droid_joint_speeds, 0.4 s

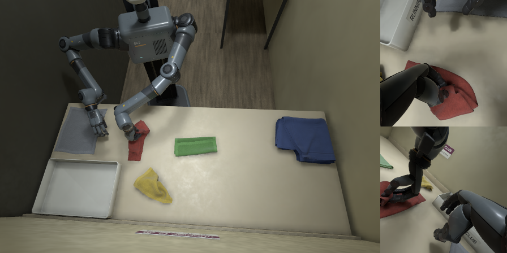R joints -43 67 9 132 19 -24 46, 459 -381 110, 37 5 -93, 93 8 37, 49, tips 16 14 123, 27 80 125, 6 80 125, -16 80 121. L joints 86 -10 -86 48 88 -75 24, 480 -211 38, -38 45 -81, -52 62 59, 0, tips 18 -44 121, 25 -60 125, 6 -57 125, -13 -50 121. Torso joints 641. Base. Camera 1009 54 1196, -38 5 -92, 22 97 -4

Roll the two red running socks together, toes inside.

[0.00, 0.00, 0.00, 0.00, 0.00, 0.00, 0.00, 0.48, 0.000, 0.000, 0.000, 0.000, 0.000, 0.000, 0.000, 0.000, 0.000, 0.000, 0.000, 0.000, -0.06, 0.26, -0.06, 0.46, -0.21, 0.29, 0.26, 1.00, -0.013, 0.083, 0.041, 0.005, -0.052, 0.021, 0.000, -0.035, 0.013, -0.002, -0.027, 0.000, 0.000, 0.000, 0.000, 0.000]
